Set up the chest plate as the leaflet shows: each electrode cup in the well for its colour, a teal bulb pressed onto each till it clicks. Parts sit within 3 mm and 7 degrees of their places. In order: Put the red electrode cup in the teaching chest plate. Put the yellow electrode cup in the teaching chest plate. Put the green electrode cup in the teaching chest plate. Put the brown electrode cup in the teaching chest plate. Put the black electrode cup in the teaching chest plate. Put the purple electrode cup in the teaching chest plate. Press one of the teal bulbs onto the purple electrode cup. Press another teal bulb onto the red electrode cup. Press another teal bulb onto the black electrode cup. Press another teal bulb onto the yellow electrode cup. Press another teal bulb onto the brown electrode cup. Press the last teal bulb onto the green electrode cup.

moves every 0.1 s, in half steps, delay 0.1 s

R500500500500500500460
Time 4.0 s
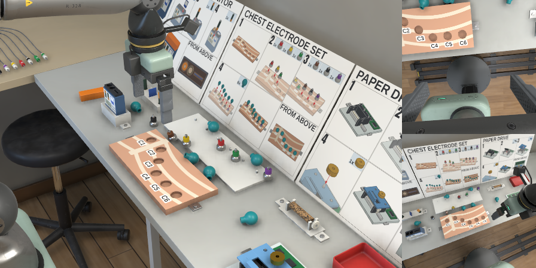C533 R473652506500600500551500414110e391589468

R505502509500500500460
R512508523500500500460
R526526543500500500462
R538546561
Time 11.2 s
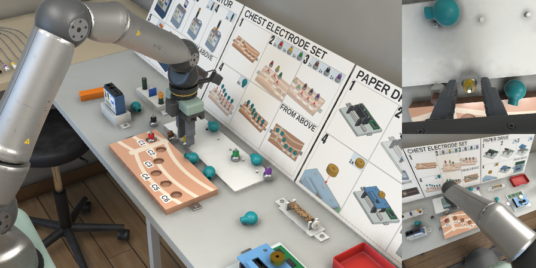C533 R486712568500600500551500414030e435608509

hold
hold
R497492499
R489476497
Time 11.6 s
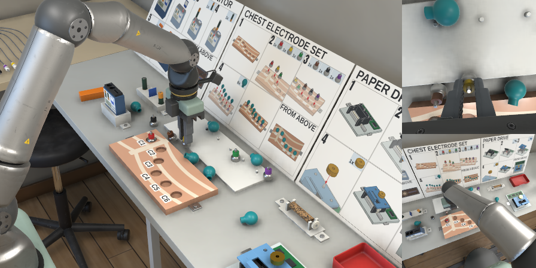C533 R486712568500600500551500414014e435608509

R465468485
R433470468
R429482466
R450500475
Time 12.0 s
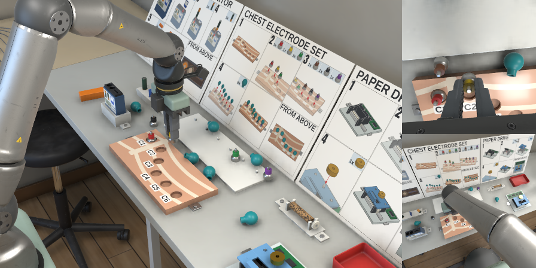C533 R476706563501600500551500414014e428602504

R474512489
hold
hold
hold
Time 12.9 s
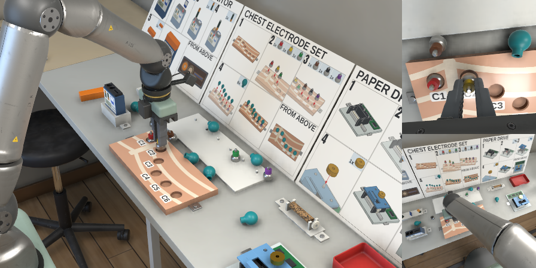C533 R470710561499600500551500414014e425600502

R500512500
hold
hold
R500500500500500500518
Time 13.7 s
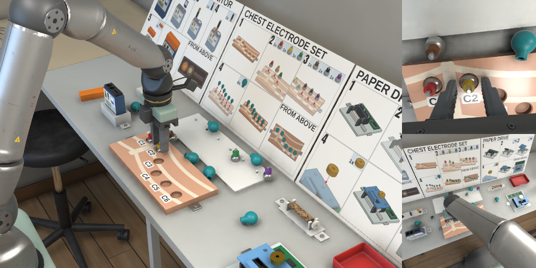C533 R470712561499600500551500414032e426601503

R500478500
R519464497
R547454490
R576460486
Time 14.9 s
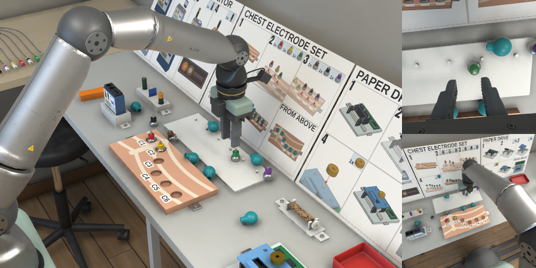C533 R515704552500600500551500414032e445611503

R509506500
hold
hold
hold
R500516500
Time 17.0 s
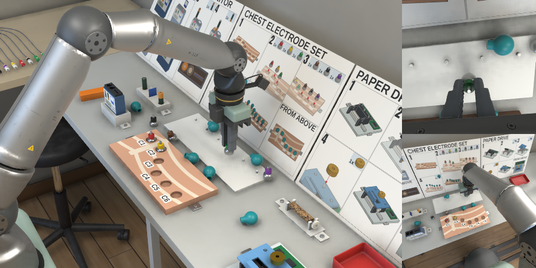C533 R510706551500600500551500414015e445611503

R396480493
R391490493
R391496493
R399506494
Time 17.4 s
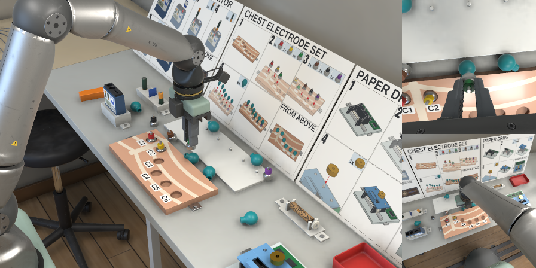C533 R487702549501600500551500414015e429600497

R410516494
R442524498
R472526499
R491518500
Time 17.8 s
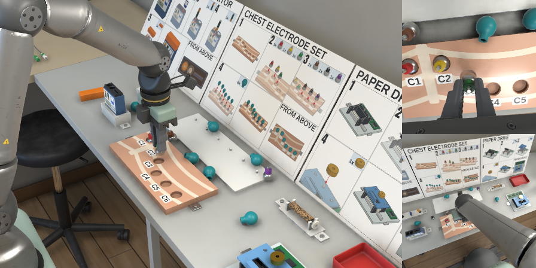C533 R470706549500600500551500414015e420596494

hold
hold
R501510497
R501522497
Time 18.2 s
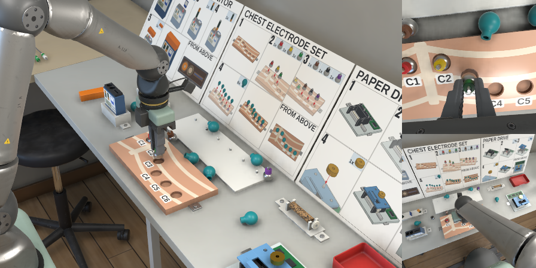C533 R470707549500600500551500414015e420596494

R501524497
R500520500
R500512500
hold
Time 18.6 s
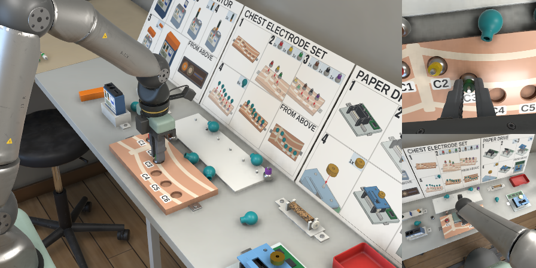C533 R470712548500600500551500414015e422597496

hold
R500500500500500500518
hold
hold
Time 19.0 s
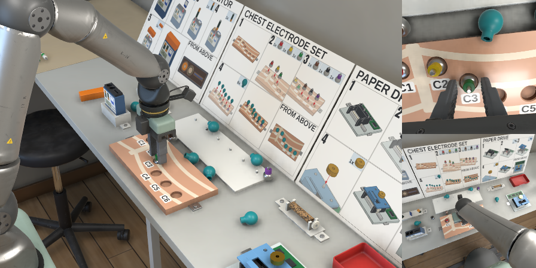C533 R470712548500600500551500414033e422597496

hold
R500490500
R501472502
R503458521506500490500
R508456557513500477500
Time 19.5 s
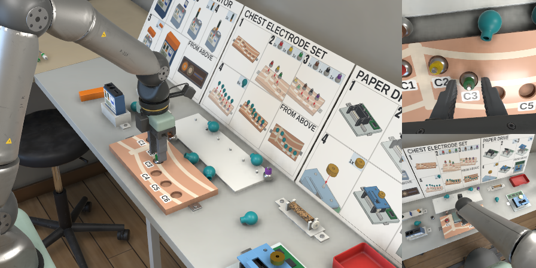C533 R470709549500600500551500414033e421597495

R513468586518500470500
R516492601520500466500
R512510589518500470500
R507518562512500480500
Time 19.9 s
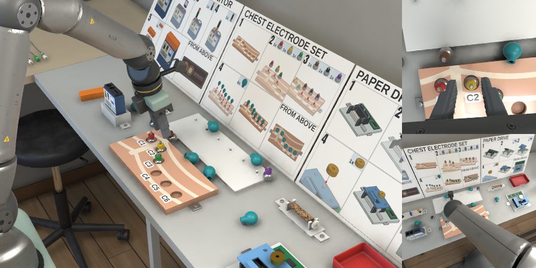C533 R473703565521597512551500414033e416596497

R505516534508500489500
R502508512
hold
hold
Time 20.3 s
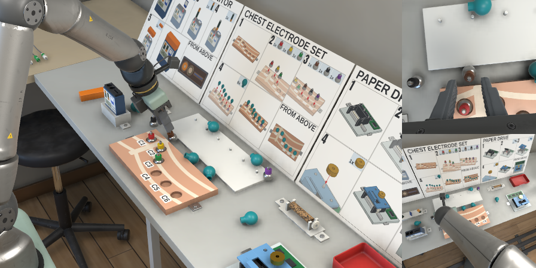C533 R474706574531594518551500414033e416598502

hold
R506518503
R512534505
R512536505
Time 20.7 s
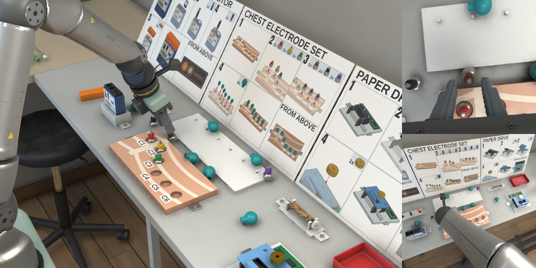C533 R475709575531594518551500414033e417598503

R507526505502500499500
R505516504
hold
hold
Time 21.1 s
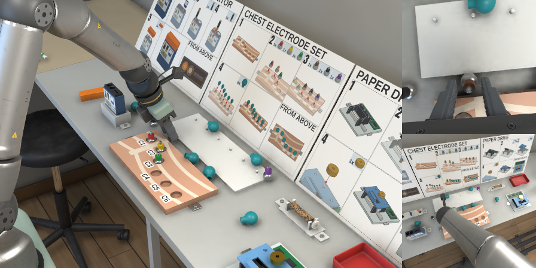C533 R476713576531593518551500414033e419601507

hold
R499500498500500500468
hold
R500500500
hold
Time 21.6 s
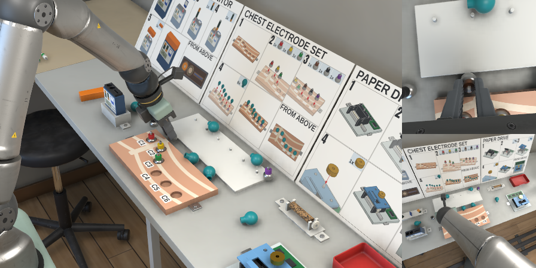C533 R476713576531593519551500414014e419600507

R499490498499500503500
R495472496
R491452475495498507500
R484436442490500515500
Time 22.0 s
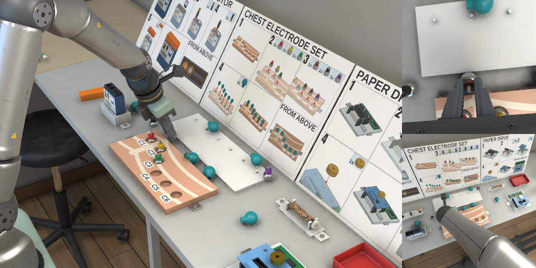C533 R476711575530594518551501414014e419600505

R483444411487500523500
R481472390485500527500
R482500380483500527500
R485516381484500525500
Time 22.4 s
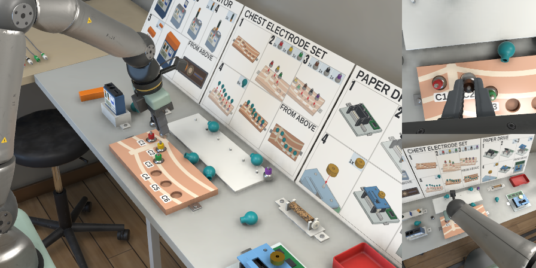C533 R472700557516598510551501414014e415594492

R489528406487500518500
R494536447491500512500
R496530477495500507500
R498514492
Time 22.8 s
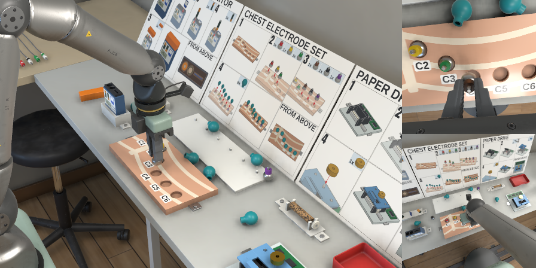C533 R470705538501600501551500414014e416593487

hold
hold
hold
R500512500
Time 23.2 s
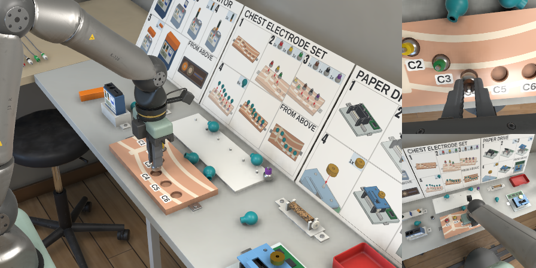C533 R469707536500600500551500414014e416594488

R500522500499500503500
R500524500
R500520500
R500514500
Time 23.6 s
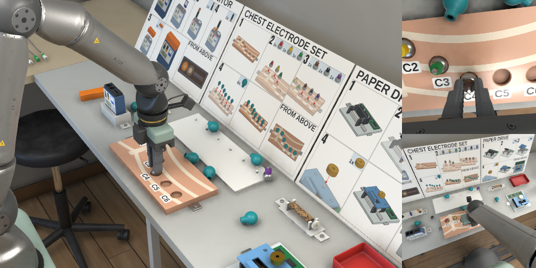C533 R469711536499600500551500414014e419594489

R500506500
hold
hold
R500504500500500500519
hold
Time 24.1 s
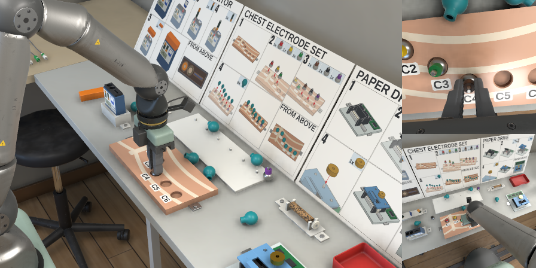C533 R469712536499600500551501414014e419595490

hold
hold
R500488500
R501468502
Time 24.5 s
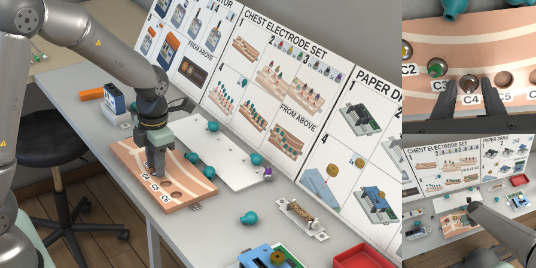C533 R469713536499600500551501414033e420595490

R497454529
R493452575
R490462608
R488480620499500498500
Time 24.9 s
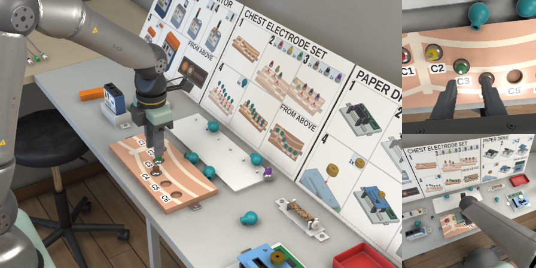C533 R468703548499600500551501414033e417594490

R488492628
R487498630
R487504626502500499500
R486512624
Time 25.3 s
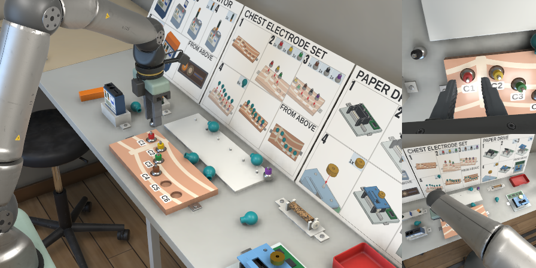C533 R466701576500600499551499414033e423601505

R489520602
R495530562
R497524529
R500512509
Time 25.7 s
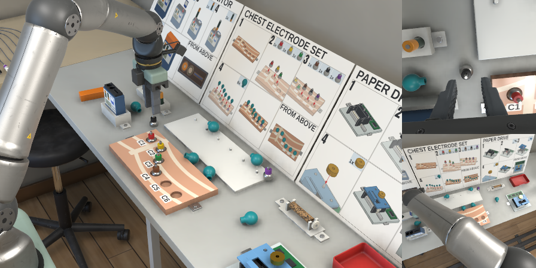C533 R464706595500600499551500414033e428610520

hold
hold
hold
R500518500
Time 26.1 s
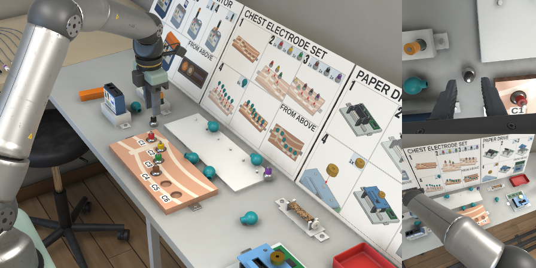C533 R464707595500600500551500414033e428611521

R500534500
R500536500
R500526500
R500514500
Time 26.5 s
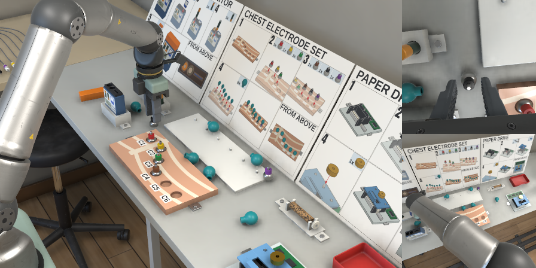C533 R464713595500600500551500414033e429613522

R500504500
hold
hold
R500500500500500500468
hold
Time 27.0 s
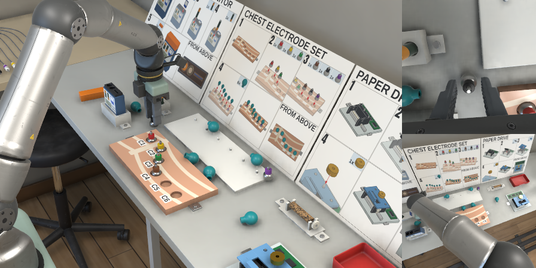C533 R464714595500600500551500414033e429613523

hold
hold
R500488500
R500470500
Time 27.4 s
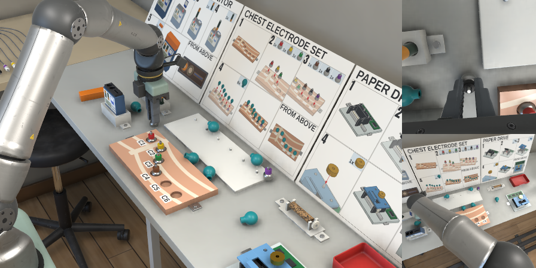C533 R464714595500600500551500414014e429613523

R504454477
R511446437
R518452404
R521472384
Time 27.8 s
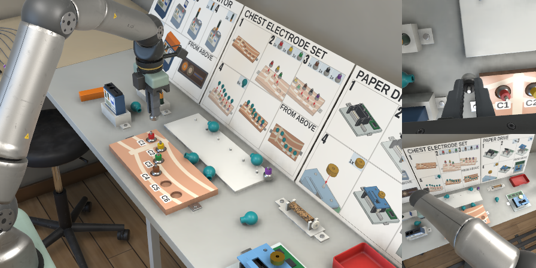C533 R465704586500600501551500414014e427608516

R523488376
R522494374
R522496374
R523498376
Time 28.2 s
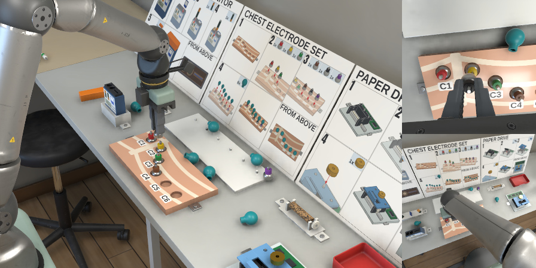C533 R470701558500600501551500414014e422598499

R521504377
R522512381
R518522404
R511530444
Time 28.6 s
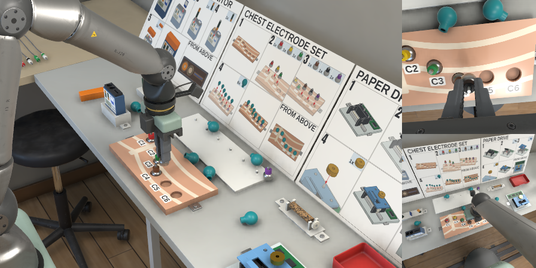C533 R475703531500600501551500414014e416593486

R504528477
R501514493
hold
hold
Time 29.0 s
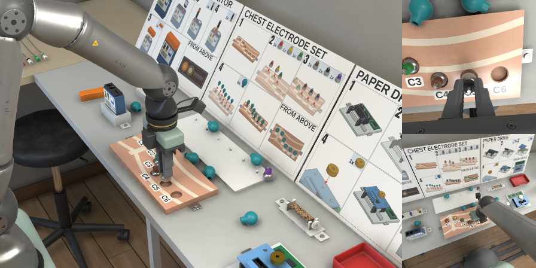C533 R476707526500600500551500414014e417593485

hold
R500510500
R500520500
R500524500
R500520500
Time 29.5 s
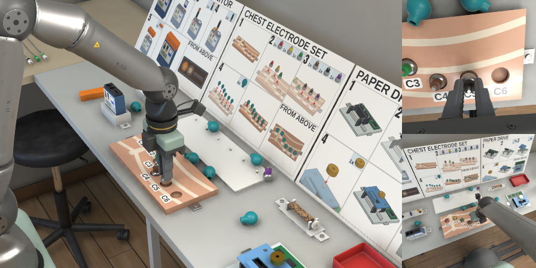C533 R476709526500600500551500414014e418594486

R500512500
hold
hold
R500500500500500500519
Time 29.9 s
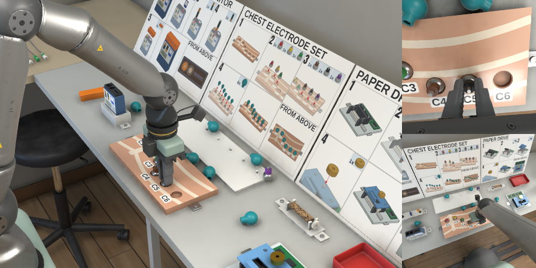C533 R476712526500600500551500414014e420594487

hold
hold
hold
R500496500
R503482501
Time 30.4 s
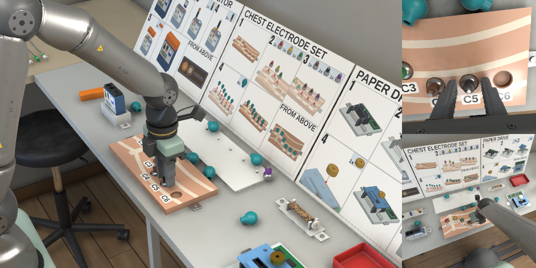C533 R476712526500600500551500414033e420594487

R514468501
R556468506
R596476514
R618486515
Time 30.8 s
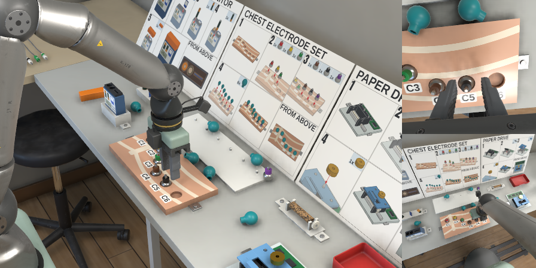C533 R481707527500600500551500414033e421594486

R623490513
R624492514
R622494515
R621496516
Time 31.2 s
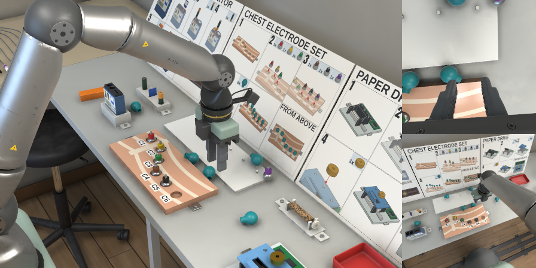C533 R508704530500600500551500414033e438603493

R612500514
R584508509
R551510506
R523506505
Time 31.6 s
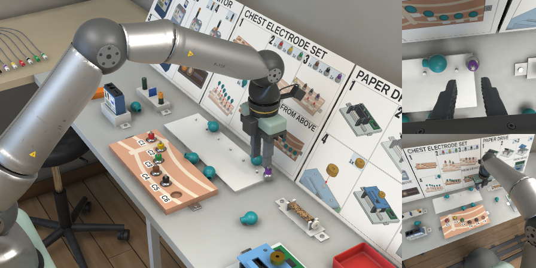C533 R532704532499600500551500414033e454615497

hold
hold
hold
R500518500
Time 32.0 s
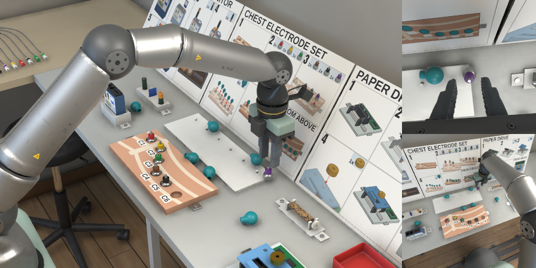C533 R535705533500600500551500414033e456618498

R499534498
R499536498
R499528498
R500516500
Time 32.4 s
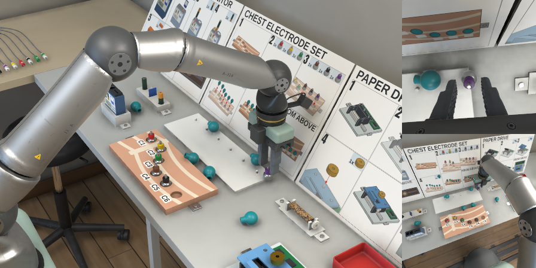C533 R535710533500600500551500414033e458619498

R500504500
hold
hold
R500500500500500500468
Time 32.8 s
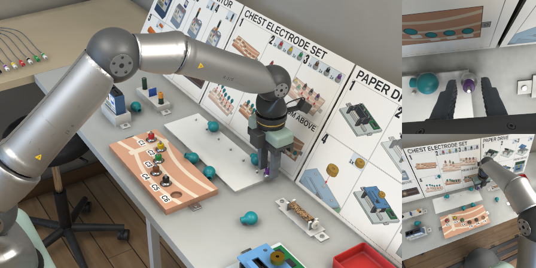C533 R535712533500600500551500414033e458619499

hold
hold
hold
R500498500
R492488498
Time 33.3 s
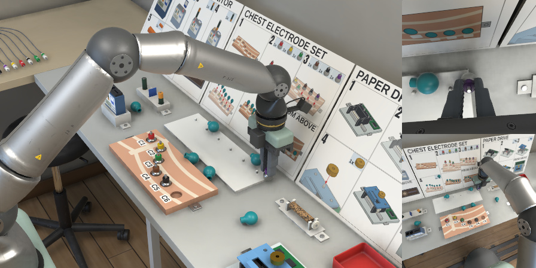C533 R535712533500600500551500414014e458619499

R477478492
R445476482
R414480472
R395484466
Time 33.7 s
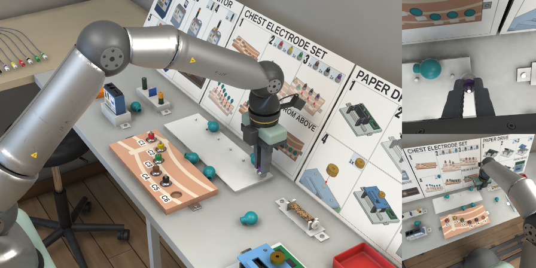C533 R528709531500600500551500414014e453614496

R390488466
R390490465
R390492465
R392496465
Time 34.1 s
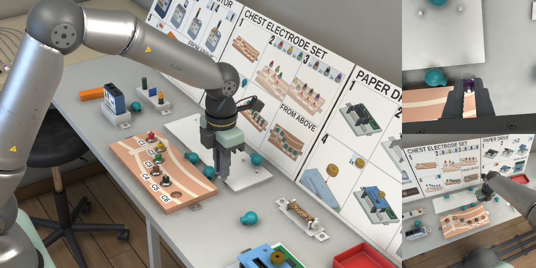C533 R504706523501600500551500414014e434600489

R403500469
R431508478
R461514487
R484512495
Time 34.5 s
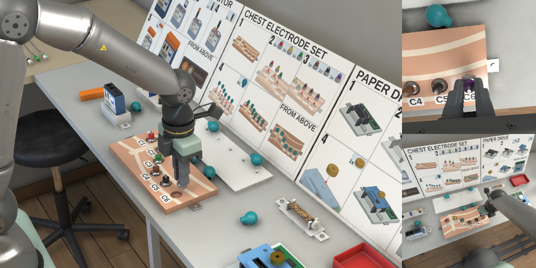C533 R484706517501600500551500414014e419593483

hold
hold
hold
R502510499
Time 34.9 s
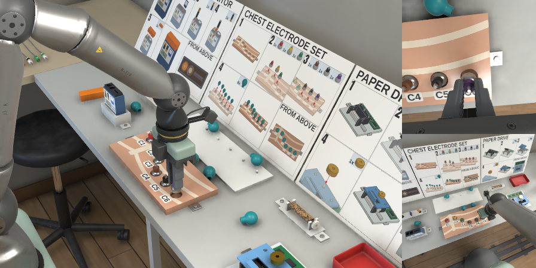C533 R482707516500600500551500414014e419593482

R501520497
R500522500
R500518500
R500512500
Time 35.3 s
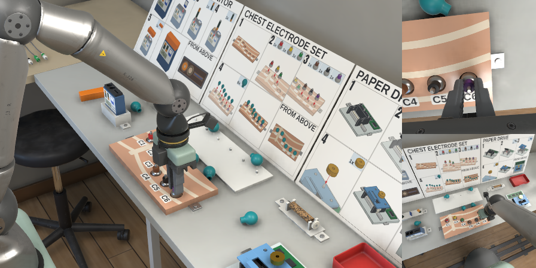C533 R482711516500600500551500414014e421594483

hold
hold
R500500500500500500524
hold
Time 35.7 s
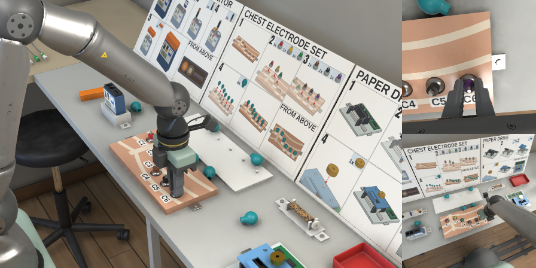C533 R482712516500600500551500414014e421594484

hold
hold
R500498500
R500484500
R505468497499502503500
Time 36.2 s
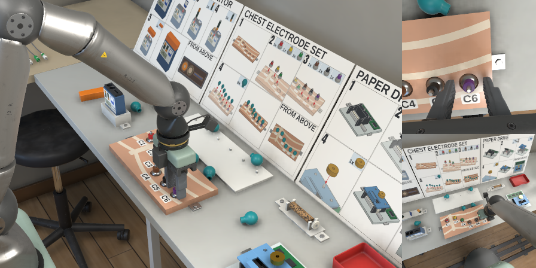C533 R482712516500600500551500414038e421594484

R534460484494508510500
R566462471488514520500
R584480461486518528500
R588496457485520531500
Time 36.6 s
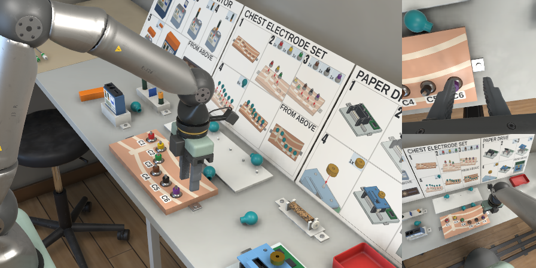C533 R492703511489599495544500410038e425595484

R592508456486522533500
R591512457489522534500
R590516456489520531500
R583520459492516527500
